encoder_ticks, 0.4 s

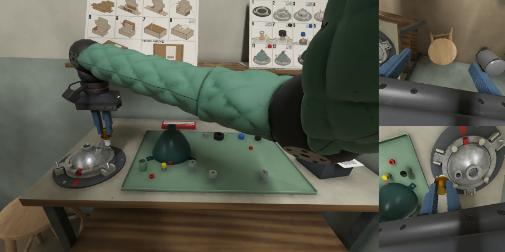R joints 45 19 -65 92 48 -96 60, 729 33 143, 0 0 -100, -1 100 0, 16. L joints 19 70 -30 124 69 -93 42, 572 439 295, 0 0 -100, 0 100 0, 110. Torso joints 931. Base. Camera 256 -224 401, 90 -1 -44, 1 -100 3
2561,2270,1313,3098,2592,950,2730,16,2268,2842,1704,3459,2829,993,2525,110,931,0,0,2048

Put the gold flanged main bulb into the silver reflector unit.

2578,2190,1301,3033,2575,948,2745,0,2270,2841,1704,3461,2829,990,2528,110,930,0,0,2048
